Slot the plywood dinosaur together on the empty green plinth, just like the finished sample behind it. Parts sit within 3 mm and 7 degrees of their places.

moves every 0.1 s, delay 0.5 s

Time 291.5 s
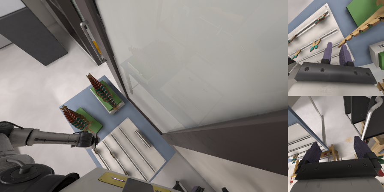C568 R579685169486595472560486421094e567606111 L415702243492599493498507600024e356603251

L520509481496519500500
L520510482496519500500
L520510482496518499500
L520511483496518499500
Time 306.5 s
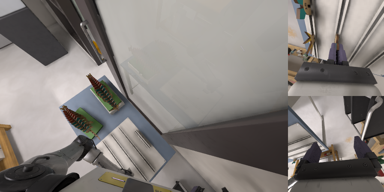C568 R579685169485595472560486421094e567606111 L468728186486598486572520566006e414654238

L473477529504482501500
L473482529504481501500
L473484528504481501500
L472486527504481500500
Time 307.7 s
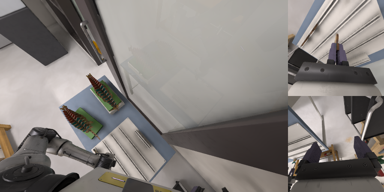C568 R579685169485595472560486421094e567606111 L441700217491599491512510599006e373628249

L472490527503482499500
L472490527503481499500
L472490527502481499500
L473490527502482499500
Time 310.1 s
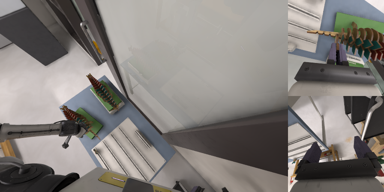C568 R579685169485595472560486421094e567606111 L396693262499600498418500558006e348581249

L500514500
L500514500
L500513500
L499511500
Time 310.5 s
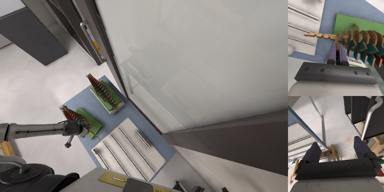C568 R579685169485595472560486421094e567606111 L396698261499600497418500558006e350585249

L499509500
L499506500
hold
hold
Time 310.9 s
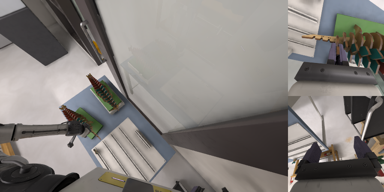C568 R579685169485595472560486421094e567606111 L396703261498600497418500558006e351590250

hold
hold
hold
L499499500500500500490
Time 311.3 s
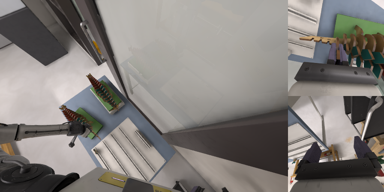C568 R579685169485595472560486421094e567606111 L396706262498600497418500558006e352592250

L499495500
L499489501
L500486501
L501487501501500499500
L501490501502500498500
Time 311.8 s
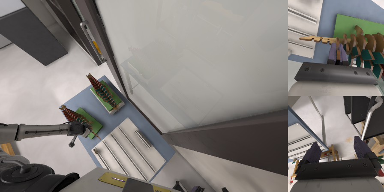C568 R579685169485595472560486421094e567606111 L396706261499600497418500558006e352592250

L501494501
hold
L500500500
hold
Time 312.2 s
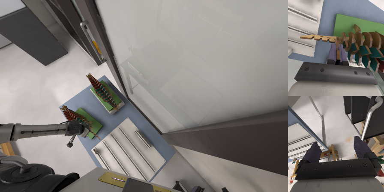C568 R579685169485595472560486421094e567606111 L396701262499600498418500558006e350588249

hold
hold
hold
L500504500500500501508
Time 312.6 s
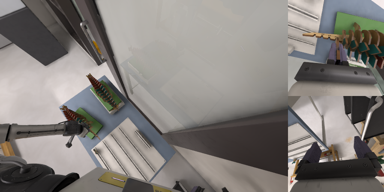C568 R579685169485595472560486421094e567606111 L396699262500600499418501558006e350586249

L500509500
L501511500
L501510500
L500510501e504507505
L500509500
L500508501
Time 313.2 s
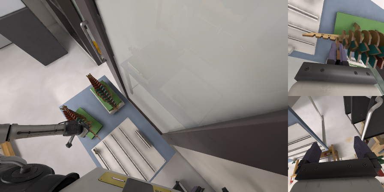C568 R579685169485595472560486421094e567606111 L396700262499600499418500558006e350588249

L500507500
L500504500
hold
hold
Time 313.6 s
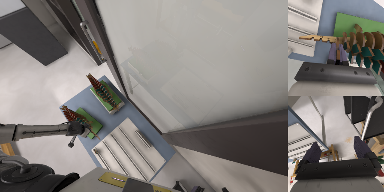C568 R579685169485595472560486421094e567606111 L396705262499600499418500558006e352591251

hold
L500500500500500500510
L500500500500500500507
hold
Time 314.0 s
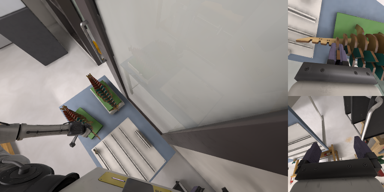C568 R579685169485595472560486421094e567606111 L396707262499600499418500558006e352593251

hold
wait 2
L500499500
L499498499501500500500
L499498499501499500500
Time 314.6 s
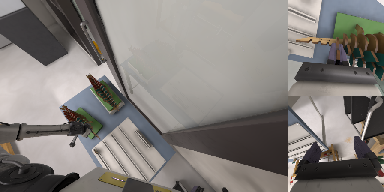C568 R579685169485595472560486421094e567606111 L396707262499600499418500558007e352593251

hold
hold
hold
hold
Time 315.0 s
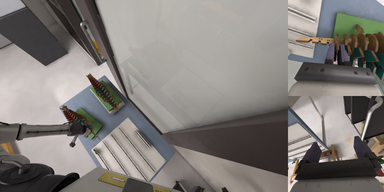C568 R579685169485595472560486421094e567606111 L396707262499600499418500558013e352593251

hold
hold
hold
L500499500
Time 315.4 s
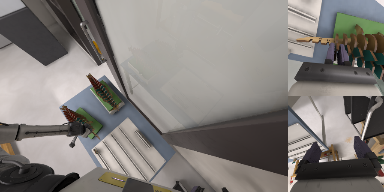C568 R579685169485595472560486421094e567606111 L396707262499600500418499557013e352592250

L500495500
L501489499
L501479498500501500500
L501472497500503500500
L501479494499510500500
L503492489498516501500
L505501486498519501500
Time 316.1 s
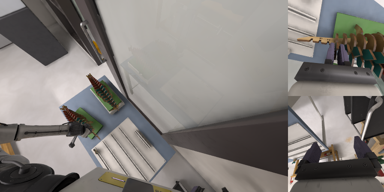C568 R579685169485595472560486421094e567606111 L396704262499600500418499557013e351591250

L504503486498520501500
L503503486498519501500
L504504486498519501500
L504504486498519501500
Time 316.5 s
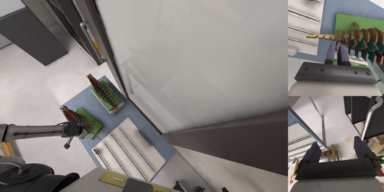C568 R579685169485595472560486421094e567606111 L396696260499600499424500565013e349584249

L504504486498520501511
L503504486497519501500
L503505486497519501500
L504505486497519500500
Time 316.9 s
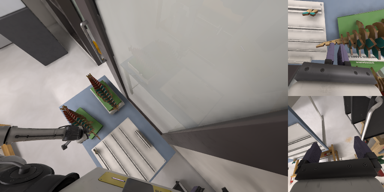C568 R579685169485595472560486421094e567606111 L398698253496600497448501586013e350587249

L504505486497519500500
L503505487498519500500
L503505486497519500500
L503505486497519500500
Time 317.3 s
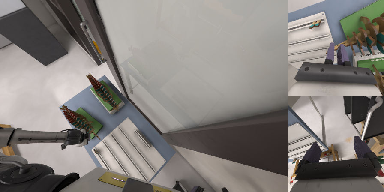C568 R579685169485595472560486421094e567606111 L400699247494600495475504597013e351590249

L504505487497519500500
L504505486497519500500
L503506486497519500500
L503507486496519500500
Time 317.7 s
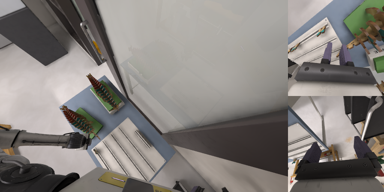C568 R579685169486595472560486421094e567606111 L401701242492599493499507600024e352593249

L504507487496519500500e506511505
L504508487496519499500
L504509486496519499500
L503512486496519499500
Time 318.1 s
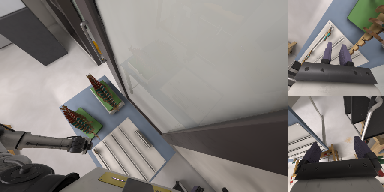C568 R579685169485595472560486421094e567606111 L402704235490599491531512594024e353597249

L504517487497518499500
L503525490498514500500
L502531493498508500500
L501527498
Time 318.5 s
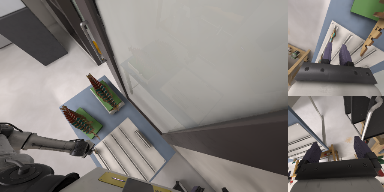C568 R579685169485595472560486421094e567606111 L404707230488599488553516583024e355601250

L500518500500501500500
L500508500
hold
hold
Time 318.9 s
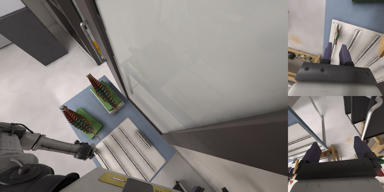C568 R579685169486595472560486421094e567606111 L405717225486598487571519567024e361611251

L499503500
L498508499
L497514498499500500500
L496518497
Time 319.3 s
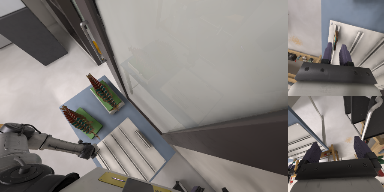C568 R579685169485595472560486421094e567606111 L405722225486598487572519567024e363614251

L496516498
L498511499
L499505500
hold
hold
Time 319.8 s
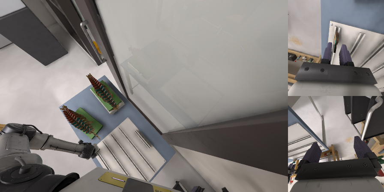C568 R579685169485595472560486421094e567606111 L404726224486598486572520567024e365617250

L500500500500500500476
hold
hold
hold
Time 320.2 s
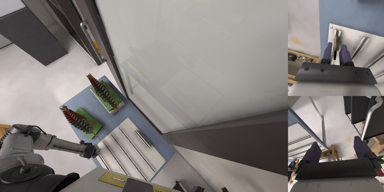C568 R579685169485595472560486421094e567606111 L403730224486598486572520567024e366619250

hold
hold
hold
hold
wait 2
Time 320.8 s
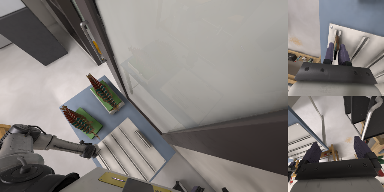C568 R579685169485595472560486421094e567606111 L403730224486598486572520567008e366619250

L501495500
L502488501
L502477504500499500500
L502468506501497500500
L502462509502491500500
L502461512503486501500
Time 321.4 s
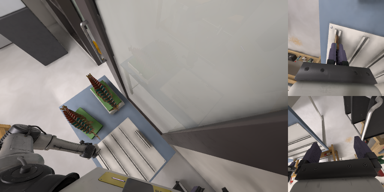C568 R579685169485595472560486421094e567606111 L404730224486598486572520567006e366619250

L500466514504482501500
L499474514504481501500
L499481513503481500500
L499485513503481500500
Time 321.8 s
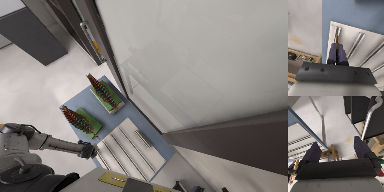C568 R579685169485595472560486421094e567606111 L404721225486598487571520568006e362613251

L499487512504481501500
L499489512504481501500
L498491512503482500500
L498492512503482500500
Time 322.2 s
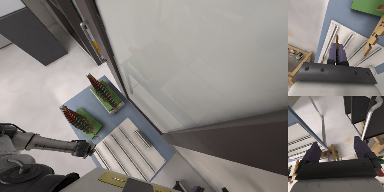C568 R579685169485595472560486421094e567606111 L405706231488599488549516585006e355601250

L498492512503481500500
L498493512503481500500
L498493512503481500500
L498493511503482500500
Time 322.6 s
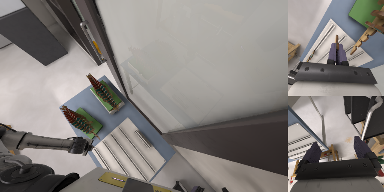C568 R579685169485595472560486421094e567606111 L404701237490599491524512596006e353595249

L499493511503482499500
L498493512503481499500
L497493512502481500500
L498493512502481500500
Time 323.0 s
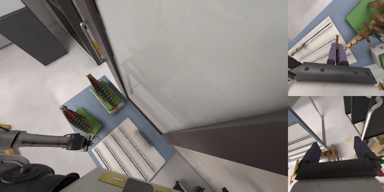C568 R579685169485595472560486421094e567606111 L403698242492599493496507600006e351591249

L499493512503481499500
L498493512503482499500
L498494512502482499500
L498494512502481499500
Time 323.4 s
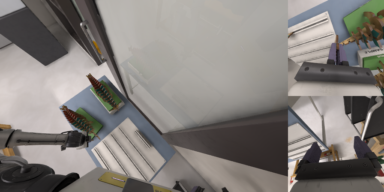C568 R579685169485595472560486421094e567606111 L402695247495600495469503595006e350588248

L498494512502481499500
L498495512501482499500
L499497510501484498500
L499500508501487499500
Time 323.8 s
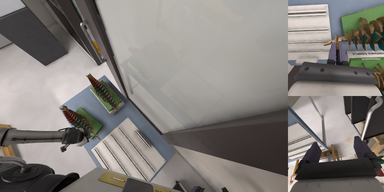C568 R579685169485595472560486421094e567606111 L402692251497600497447501585006e349585248

L499506504501492500500
L500511502
L500508500
hold
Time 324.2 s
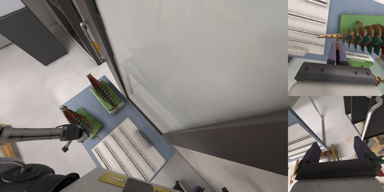C568 R579685169485595472560486421094e567606111 L401690257499600499424500565006e348581248

hold
L500508500500500500508
L500516500e504511505
L500516500
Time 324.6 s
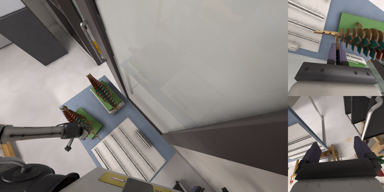C568 R579685169485595472560486421094e567606111 L401692258500600500418500557006e349584248

L500512501500501500500
L500511499
L500512500
L500512500
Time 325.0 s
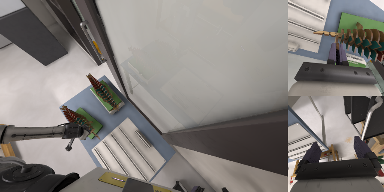C568 R579685169485595472560486421094e567606111 L401695258500600500418500557006e350586249

L500512500
L500511500
L500510500
L500508500
